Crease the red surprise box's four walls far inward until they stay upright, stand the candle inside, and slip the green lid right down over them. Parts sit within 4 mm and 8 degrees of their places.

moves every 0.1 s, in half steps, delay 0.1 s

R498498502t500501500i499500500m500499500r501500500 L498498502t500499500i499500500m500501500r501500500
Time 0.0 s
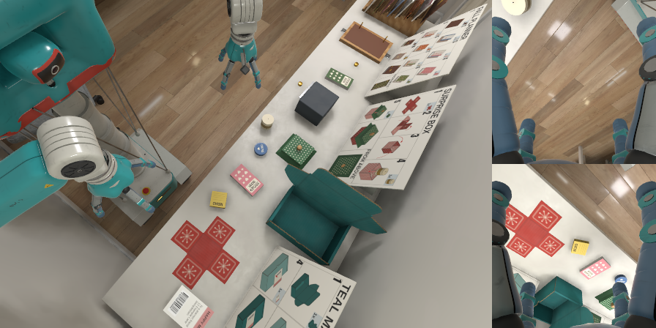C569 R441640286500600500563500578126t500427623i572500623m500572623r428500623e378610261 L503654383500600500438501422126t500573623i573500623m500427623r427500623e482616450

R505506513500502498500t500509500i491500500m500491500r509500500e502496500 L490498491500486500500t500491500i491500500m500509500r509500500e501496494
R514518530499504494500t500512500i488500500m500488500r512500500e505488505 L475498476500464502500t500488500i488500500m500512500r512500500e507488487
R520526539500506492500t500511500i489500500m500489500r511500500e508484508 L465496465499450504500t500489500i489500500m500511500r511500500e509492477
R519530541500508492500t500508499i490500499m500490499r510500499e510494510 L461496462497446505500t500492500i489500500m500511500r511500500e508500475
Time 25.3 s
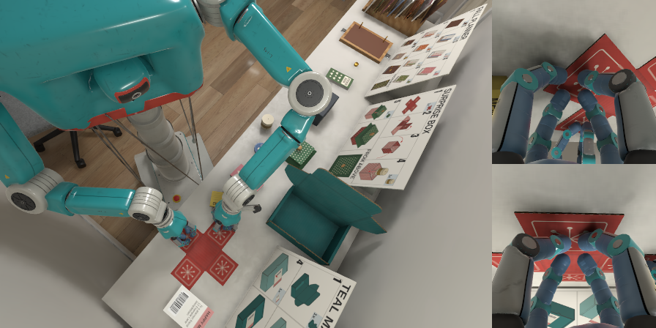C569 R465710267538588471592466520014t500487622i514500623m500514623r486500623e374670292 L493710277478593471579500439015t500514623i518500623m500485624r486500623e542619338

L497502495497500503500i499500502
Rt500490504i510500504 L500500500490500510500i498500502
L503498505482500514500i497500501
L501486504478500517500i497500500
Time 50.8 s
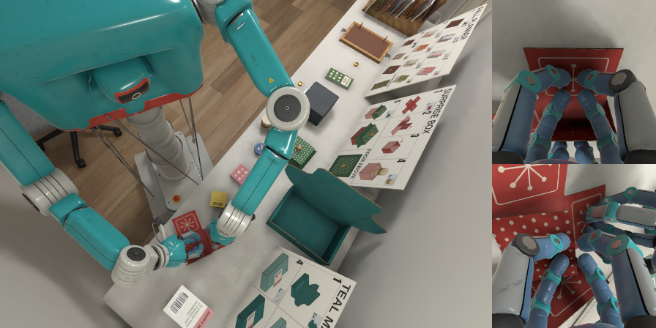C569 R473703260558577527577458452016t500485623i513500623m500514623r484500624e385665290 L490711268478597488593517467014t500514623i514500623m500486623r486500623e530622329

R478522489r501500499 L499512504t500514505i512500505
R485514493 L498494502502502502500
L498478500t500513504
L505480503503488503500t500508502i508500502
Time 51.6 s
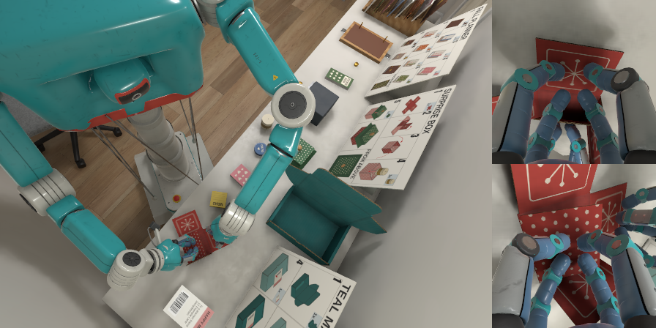C569 R469707258558577527577458452015t500486623i513500623m500514623r486500623e382666290 L492708269477597489596521484019t500519625i519500625m500486623r486500623e532619330

L513498507507470504500
L513498507507470504500
L513498507507468504500
L513498507507468504500
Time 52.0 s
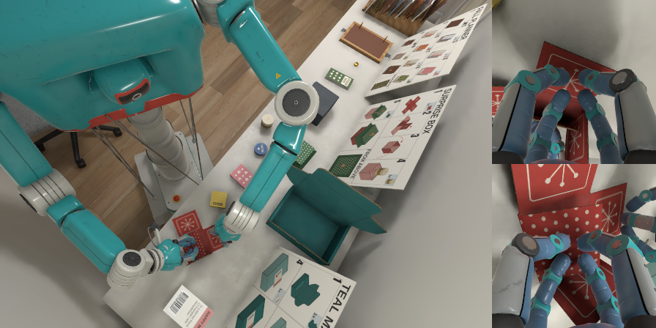C569 R469707258558577527577458452015t500486623i513500623m500514623r486500623e382666290 L495708270477597489596525512015t500515623i515500623m500486623r486500623e534618331

Rt500500501 L513498507507468504500
L510500509507468504500
L510504509507470504500
L507514506506480501500
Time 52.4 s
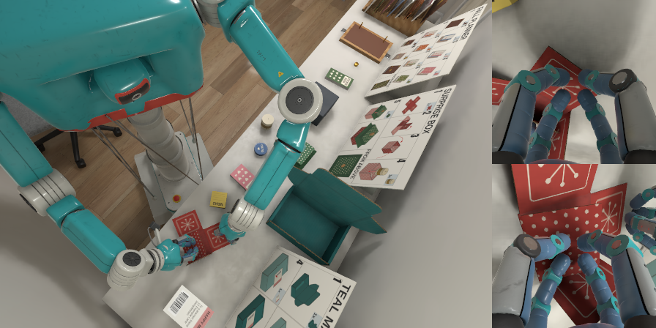C569 R469707258558577527577458452015t500486624i513500623m500514623r486500623e382666290 L498708271477597489590526534015t500515623i515500623m500486623r486500623e535618332

L505520503502488500500
L502514502
Rt500499500 L500504502500500500500
hold
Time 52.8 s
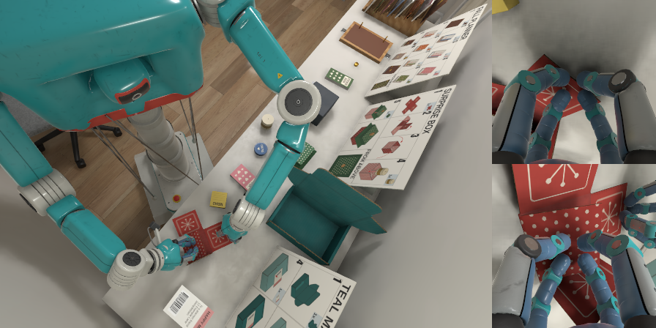C569 R469707258558577526577458452015t500486624i513500623m500514623r486500623e382666290 L499711272477597488587526542013t500513622i515500623m500486623r486500623e535619332

Lt500502502
Rt500499500 L498500502
L494488499496512501500t500503502
L490476498489526504500
Rt500499500 L489478495485532503500
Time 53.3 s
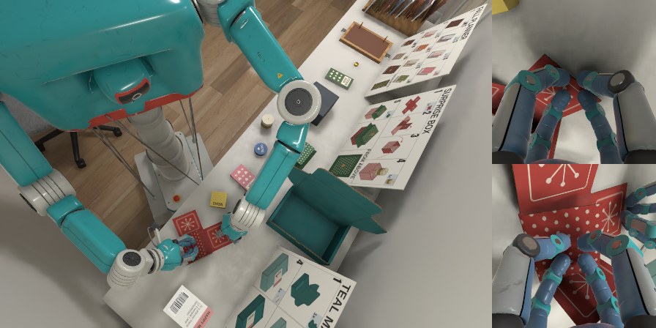C569 R469707258558577527577458452015t500486623i513500623m500514623r486500623e382666290 L498711271476596489589526538014t500514623i515500623m500486623r486500623e536619333

L487488495485532503500t500499500
L484494496485534505500
L487494495483534504500t500499499
L488496497483532504500
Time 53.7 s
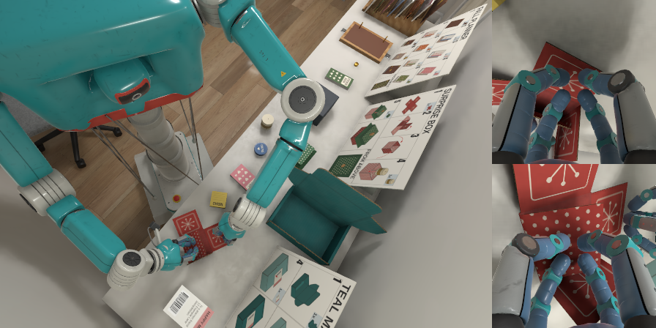C569 R469707258558577527577458452015t500486623i513500623m500514623r486500623e382666290 L495708270470594484594532512015t500514624i515500623m500486623r486500623e537620334

L486496497485532505500
L486498497485534503500
L487498495483534502500
L487504495485532505500
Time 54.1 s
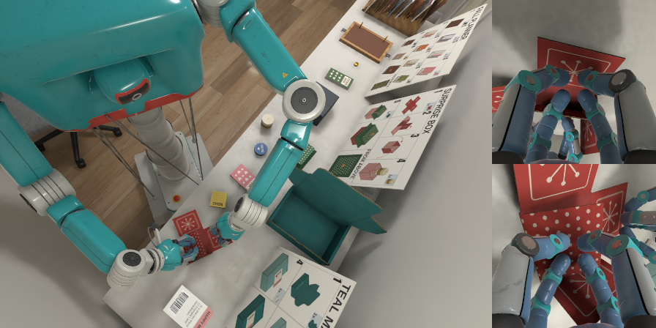C569 R469707258558577527577458452015t500486623i513500623m500514623r486500623e382666290 L493708269463591481593534484015t500514623i515500623m500486623r486500623e538623336

R502494502 L488512497487528503500
R516480510496500507500 L492520498489518502500
R527464514493500515500 L496524499
R509450506489500520500t500501500 L500516502
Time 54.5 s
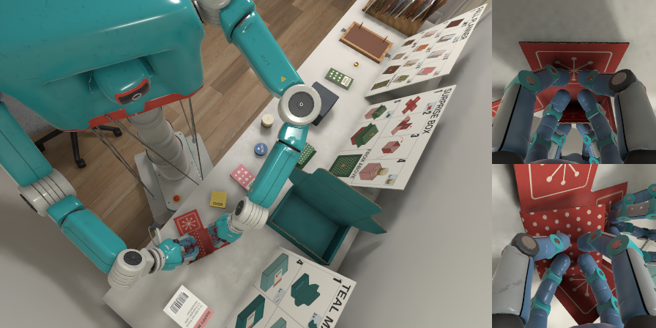C569 R471705259557578526578459453016t500485623i513500623m500514623r486500623e384665290 L490710268458588480587533462014t500514623i514500623m500486623r486500623e537629337

R479442491488500526500 Lt500503502
R461440481487500532500 Lt500505503i503500502
R462446485487502532500 Li504500503
R476466505487512522500 Lt500506504i505500503
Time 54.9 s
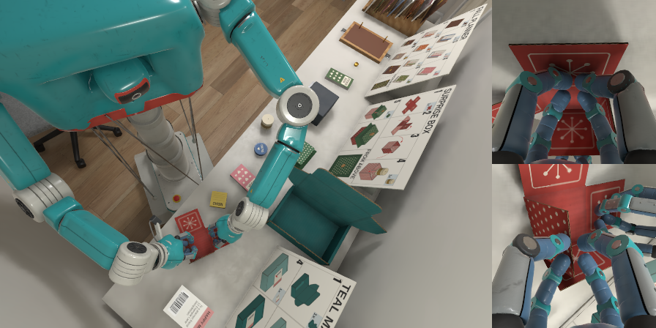C569 R468694258540590518585471456015t500486623i513500623m500514623r486500623e385660285 L491711267457588479586533462011t500510621i511500621m500486623r486500623e537630337

R492488527490524510500 Lt500507504
R498500536489528504500 Lt500508504i506500503
R501500539489530504500 Lt500509504i507500503
R501498539489530504500 Lt500510505i508500504
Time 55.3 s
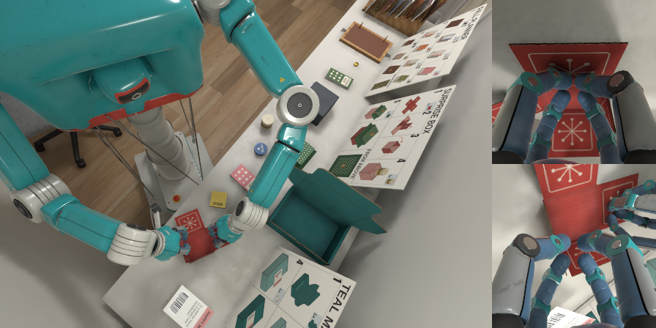C569 R464690262532595502579475444015t500486623i513500623m500514623r486500623e384663287 L491711267457588479586533462011t500510621i511500622m500486623r486500623e537630337

R502498537489530504500
R500500537489528504500 Lt500511505i509500504
R502498537489528504500 Lt500512505
R502498537489530504500 Lt500513505i510500504
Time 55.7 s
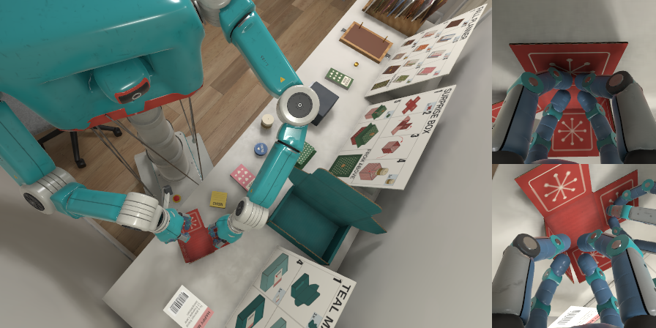C569 R465690269529595489567471431015t500486623i513500623m500514623r486500623e384667292 L491711267457588479586533462011t500511622i511500622m500486623r486500623e537630337

R502498537489530504500 Lt500514505i511500504
R500500537488530506500
R502504535488528506500 Lt500515505i512500504
R501522531489526504500 Lt500515506
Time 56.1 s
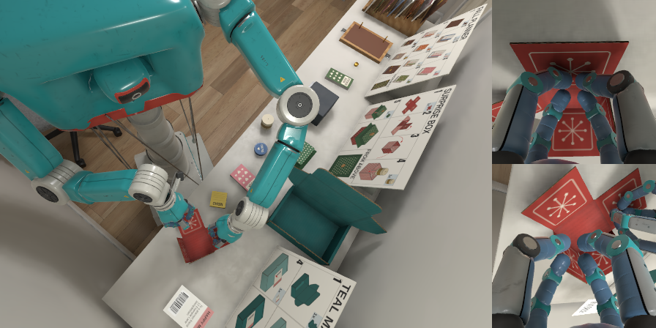C569 R465690278521594473548466419015t500486623i513500623m500514623r486500623e389670300 L490711267457588479586533462012t500512622i512500622m500486623r486500623e537630337

R501536525491520502500 Lt500515506i512500505
R501526515496510501500 Lt500516506i512500505
Li512500505
hold
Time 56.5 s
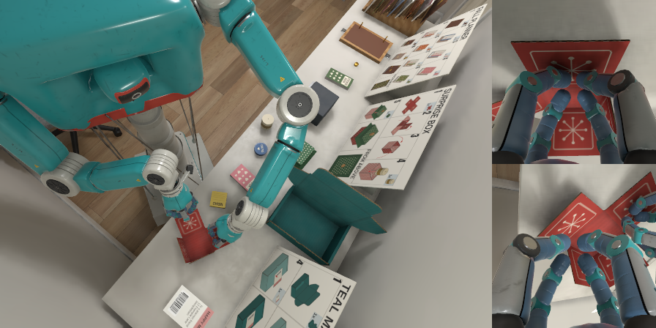C569 R465696283516593465539462416015t500486623i513500623m500514623r486500623e389672304 L490711267457588479586533462013t500512622i513500623m500486623r486500623e537630337

Lt500516506i513500505
Lt500517506
hold
R501500496 Li513500504
Lt500517505
R501500496 Li514500504
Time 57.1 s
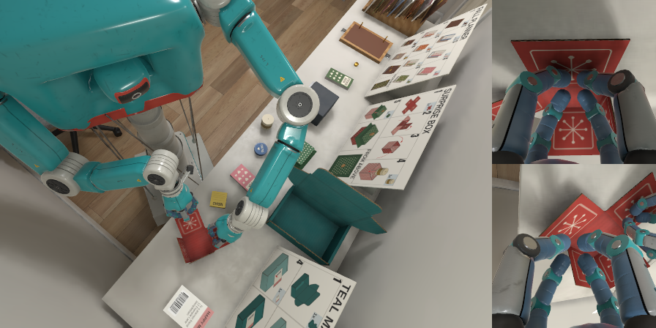C569 R465696282516593466539462416015t500486623i513500623m500514623r486500623e389672304 L490710267457588479586533462014t500513623i513500623m500486623r486500623e537630337

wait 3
Lt500515505
Lt500514505
hold
Lt500513505i511500504
hold
Lt500512505
R503506503
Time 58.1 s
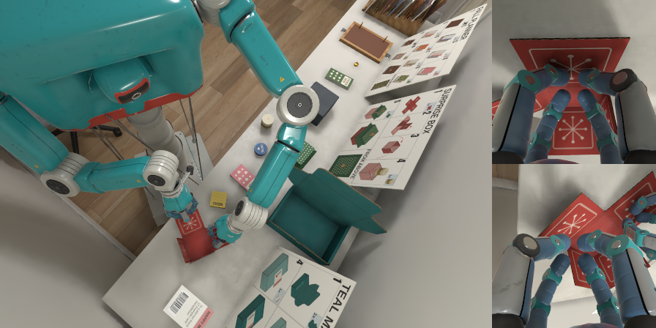C569 R465696282516593466539462416015t500486623i513500623m500514623r486500623e389672304 L490710267457588479586533462015t500515623i515500623m500486623r486500623e537630337

R510522509500502500500
R514534509 Lt500512504
R510534502 Lt500511504i510500504
R502530500
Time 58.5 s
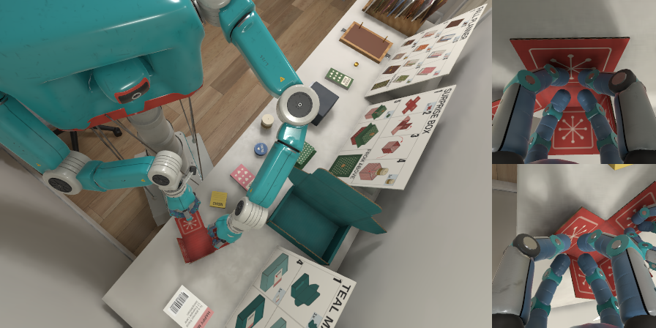C569 R466701283515593465538462416015t500486623i513500623m500514623r486500623e389673305 L490710267457588479586533462015t500515623i515500623m500486623r486500623e537629337

R497528503
R496530507 Lt500510504
R498532508
R496528507 Li509500504
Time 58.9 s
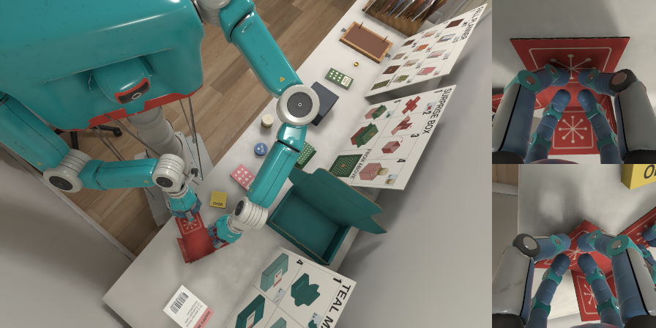C569 R466708284515593465538462416015t500486623i513500623m500514623r486500623e388674307 L490710267457588479586533462015t500515623i515500623m500486623r486500623e537629337

R496514507 Lt500509503
R497504505t500498501
Rt500496502
Rt500495503
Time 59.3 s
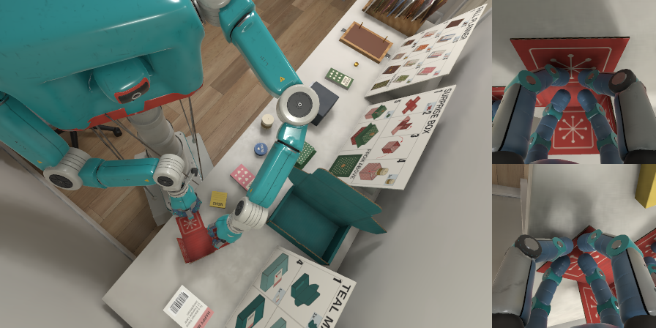C569 R466711286516592465538462416011t500490621i513500623m500514623r486500623e387675309 L490710267457588479586533462015t500515623i515500623m500486623r486500623e537629337

Rt500494503r500500501 Lt500508503i509500504
Rt500493503
Rt500492503
R500500498t500492503 Li508500504
R502500492t500491503
R506500485502500500500 Lt500507503
R506502481
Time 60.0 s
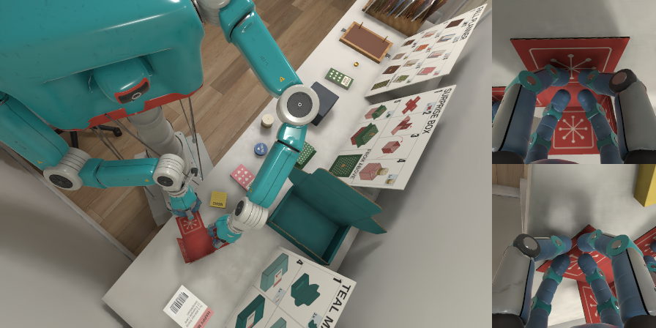C569 R466711285516592465538462416014t500487622i513500623m500514623r486500624e387675308 L490710267457588479586533462015t500515623i515500624m500486623r486500623e537629337

R505504487t500494503
hold
Rt500496503
Rt500496502 Li508500503
R501504496494500499500 Lt500506503
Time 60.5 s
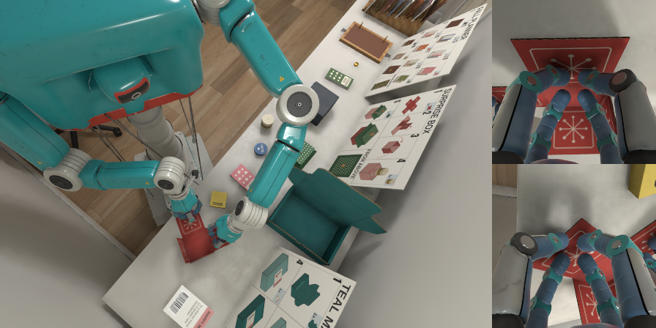C569 R467710284516593466538463415017t500484623i513500623m500514623r485500624e388674308 L490710267457588479586533462015t500515623i515500624m500486623r486500623e537630337

R501502496485500493500t500497502
R500494498478500489500
R498482498474500488500
R501472496474500488500t500501500e483504492
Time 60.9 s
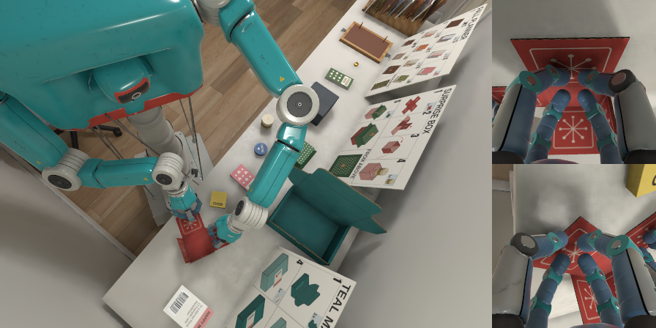C569 R467709284520589458537453419019t500482625i513500623m500514623r485500624e385676308 L490710267457588479586533462015t500514623i515500624m500486623r486500623e537629337

R504462493474502488500
R506460485476502490500t500505498
R512462474481500492500t500507497 Lt500506502
R519466463489500495500t500509497
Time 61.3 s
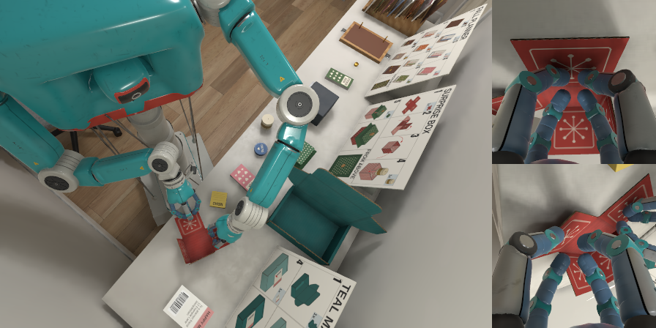C569 R467702283526577442532437430022t500479626i513500623m500514623r485500624e383676307 L490710267458588479587532462015t500514623i515500624m500486623r486500623e537629337

R524472448497500497500t500508497 Lt500505502
R528482441506500501500t500504499 Li507500502
R528488441515500507500 Lt500504502
R523494446515500507500t500493504
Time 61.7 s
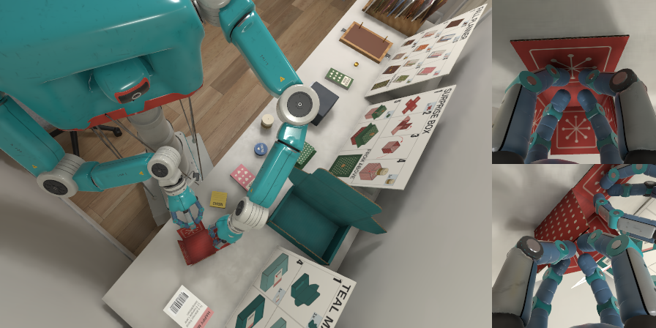C569 R471695274527576440531434431007t500494619i513500623m500514623r486500624e387673302 L491710267458588478587532462016t500515623i515500624m500486623r486500623e537629337

R519502453505500503500t500492504r500500499
R514510456495500497500t500490505
R507520459485500493500t500490505 Lt500504503
R502526464481500492500t500493503e486502491
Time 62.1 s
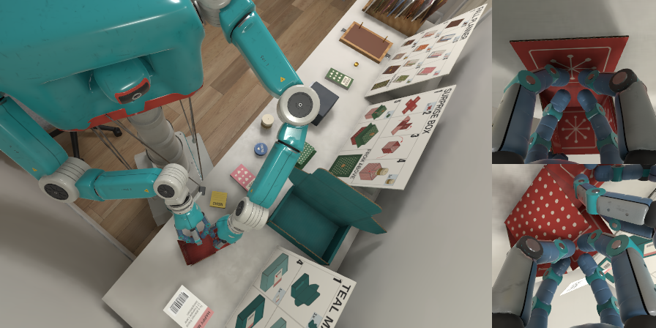C569 R476695263526578444532438429011t500490621i513500623m500514623r486500623e391668299 L491710267458588478587532462015t500515623i515500623m500486623r486500623e537629337

R499526477487500495500t500499500
R497528487495500497500t500502499 Lt500504502
R497530493502500500500 Li506500503
R499532494507500504500
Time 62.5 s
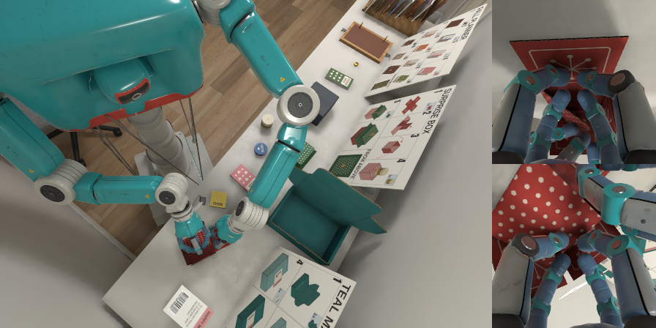C569 R475702257529572436530430435016t500485624i513500623m500514623r486500623e388669298 L491710267458588478587532462014t500513623i515500623m500486623r486500623e537629337

R502532490511500505500
R504526491509500504500
R503512495
R500504498 Lt500505502
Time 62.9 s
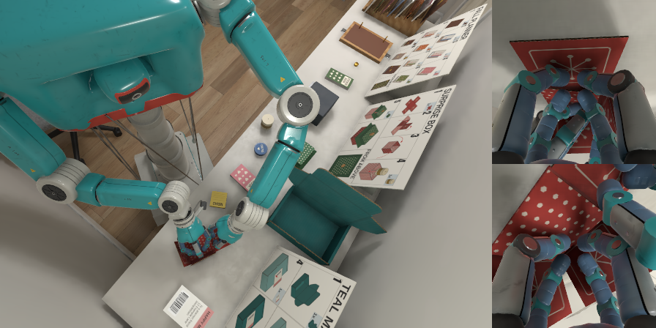C569 R476708256527576441532435431013t500488622i513500623m500514623r486500623e390668298 L491710267458588479587532462014t500514623i515500623m500486623r486500623e537629337

hold
Rt500496502
Rt500495502
R500490500504500501500t500494502 Li506500503
R497464503511500505500
R493442511517500508500
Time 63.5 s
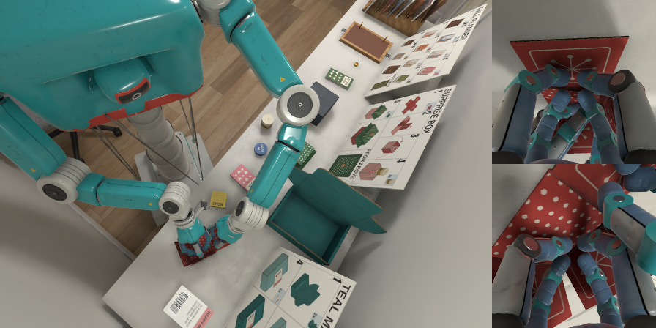C569 R476708256526577442532437430014t500487623i513500623m500514623r486500623e391668298 L491710267458588479586532462014t500514623i515500623m500486623r486500623e537629337

R489436522524500512500t500501500
R487438532528500513500
R485440540532500513500e519478488
R481454530533498509500
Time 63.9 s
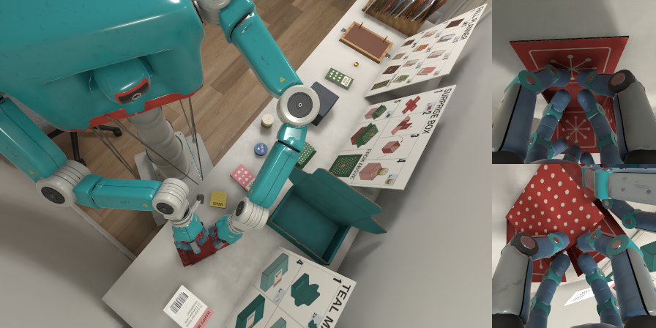C569 R474695261520588456536452420016t500485623i513500623m500514623r486500623e393665296 L491710267458588479586532462014t500514623i514500623m500486623r486500623e537629337

R479476503530496495500t500501500 Lt500506502
R478492481528496484500
R477496474529496480500 Li506500503
R477496474529494480500
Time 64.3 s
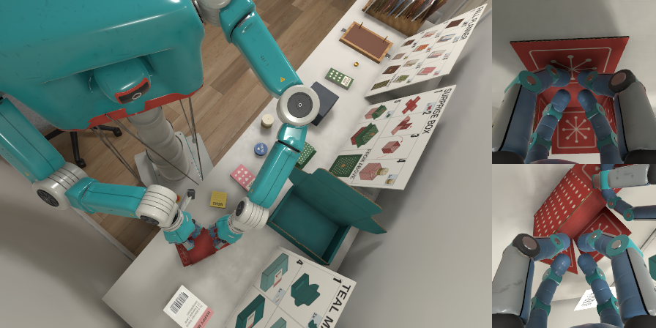C569 R469689263523595478538471412015t500486623i513500623m500514623r486500623e392664293 L491710267458588479586532462014t500514623i514500623m500486623r486500623e537629337

R477496476529494480500
R477496476527494480500
R479498477527494480500
R477502476529496482500
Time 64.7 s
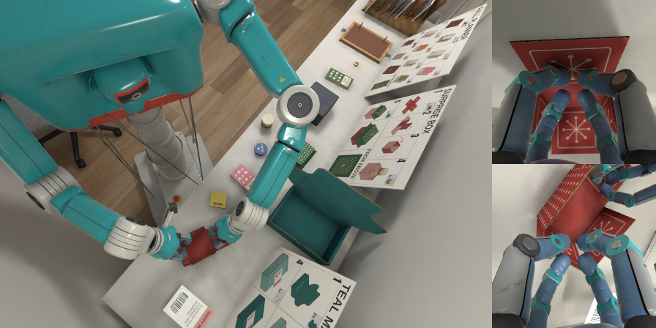C569 R465689258538592500539485409015t500486623i513500623m500514623r486500623e386666291 L491710267458588479586532462014t500514623i514500623m500486623r486500623e537629337

R479504477529496480500
R482512480524496483500 Lt500506503
R489528487515496489500
R495530495507498495500
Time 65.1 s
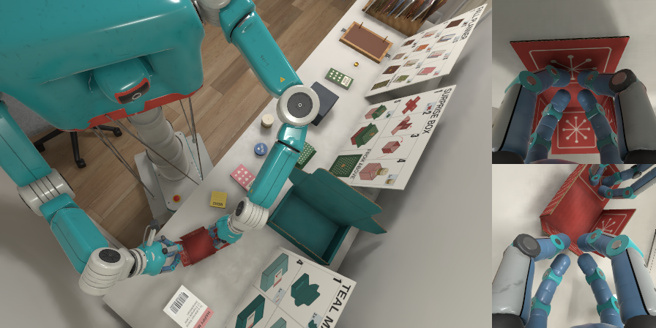C569 R460690254550584521540498409015t500486623i513500623m500514623r486500623e382666290 L491710267458588479586532462014t500514623i514500623m500486623r486500623e537629337

R498516498502500498500
Li507500503
hold
hold
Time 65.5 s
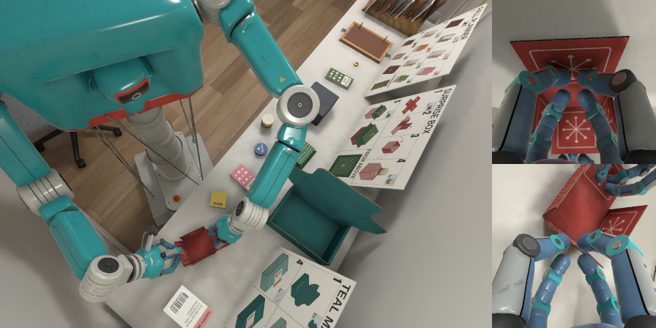C569 R460694253552582524541500409015t500486623i513500623m500514623r486500623e381666290 L491710267458588479586532462014t500514623i514500623m500486623r486500623e537629337

hold
Lt500506503
R500498502
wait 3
R496502489500496500500
R496506483500492500500
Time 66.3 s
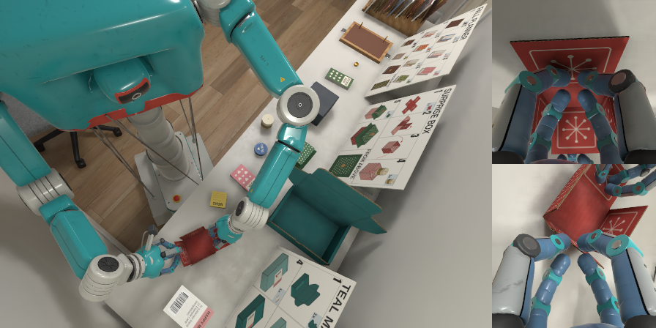C569 R459694253552582524542500409015t500486623i513500623m500514623r486500623e381666290 L491710267458588479587532462014t500514623i514500623m500486623r486500623e537629337

R512502494500494500500
R530498511
R541494520500500498500
R544494522499498496500
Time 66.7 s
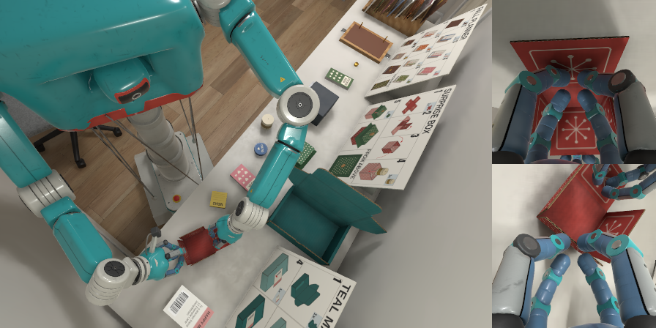C569 R463695253551582526545500411015t500486623i513500623m500514623r486500623e384664289 L491710267458588479587532462014t500514623i514500623m500486623r486500623e537629337

R544498522494486492500 Li508500503
R541504520486476489500
R531506515482472488500
R522506511480470487500
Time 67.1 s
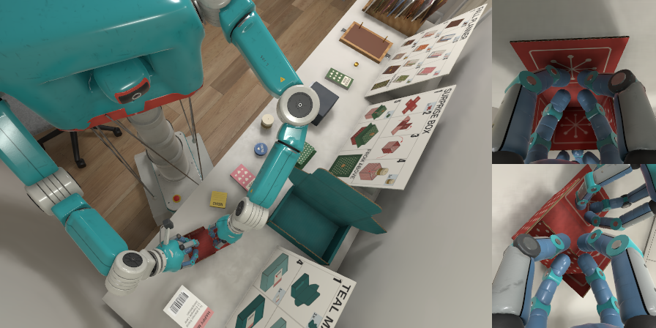C569 R472695258553580527555491417015t500486623i513500623m500514623r486500623e389663290 L491710267458588479587532462014t500514623i514500623m500486623r486500623e537629337

R515508507480470487500
R511508505481470485500
R507510504483472486500
R504512501483472486500r500500501 L498516508
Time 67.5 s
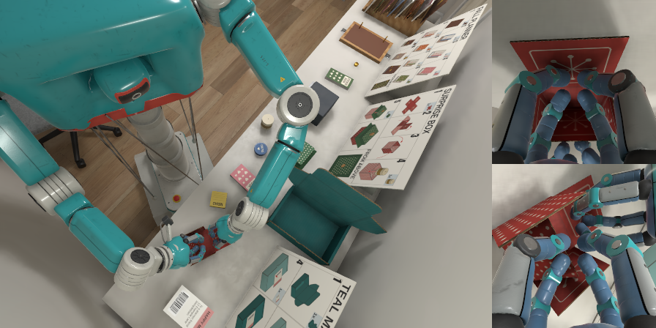C569 R476697260555579528571473435015t500486623i513500623m500514623r485500623e390662290 L491710267458588479587532462014t500514623i514500623m500486623r486500623e537629337

R500516498481472485500t500499500
R500518500483474486500
R492524498490484491500
R485528494497494497500 Lt500507503
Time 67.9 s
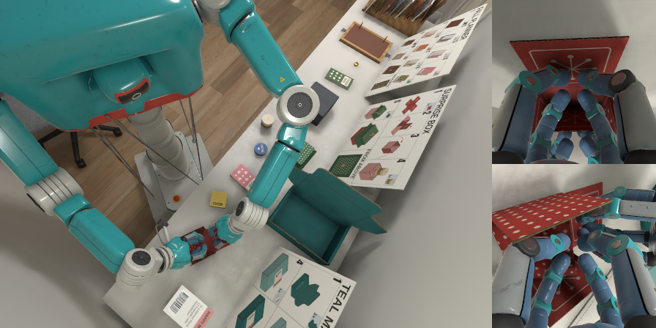C569 R476701260558576529578458454015t500486623i513500623m500514623r486500623e389662290 L491710267457588479586533462014t500514623i514500623m500486623r486500623e537629337

R480526489
R480520489 L500512508
R487512493 L508494510504496501500
L518476512504490499500
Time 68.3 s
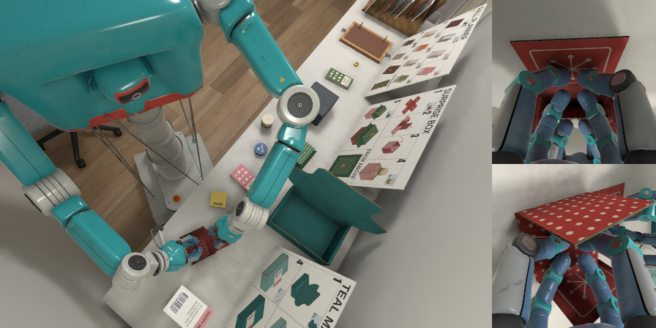C569 R472707258558576529579458455015t500486623i513500623m500514623r486500623e387664290 L491710267457588479586533462015t500514623i515500623m500486623r486500623e537629337

Rr499500500 L520478511507480497500
L513488507513472499500t500497499i497500499
L509496506515470499500t500495498i494500498
L511496507515470497500t500495498
